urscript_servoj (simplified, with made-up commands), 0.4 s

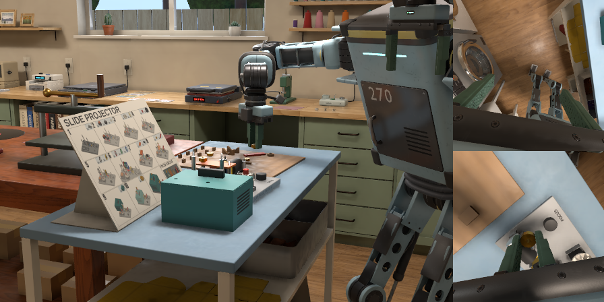R joints 100 69 -92 129 81 -84 48, 367 -306 924, 0 -1 -100, -21 98 0, 24. L joints 143 67 -86 122 -59 111 -110, 333 313 1198, 0 0 -100, 15 -99 0, 110. Torso joints 458. Base. Camera 1175 1206 1282, -42 -88 -22, -90 43 0
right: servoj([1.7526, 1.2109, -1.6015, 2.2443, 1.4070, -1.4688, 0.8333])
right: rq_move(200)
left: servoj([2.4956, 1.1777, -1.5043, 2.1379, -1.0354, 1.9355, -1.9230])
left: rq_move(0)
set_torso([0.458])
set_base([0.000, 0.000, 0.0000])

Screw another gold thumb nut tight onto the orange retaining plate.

right: servoj([1.7923, 1.0245, -1.6051, 2.0705, 1.4465, -1.4768, 0.5501])
right: rq_move(255)
left: servoj([2.4913, 1.1793, -1.5070, 2.1388, -1.0382, 1.9326, -1.9252])
set_torso([0.459])
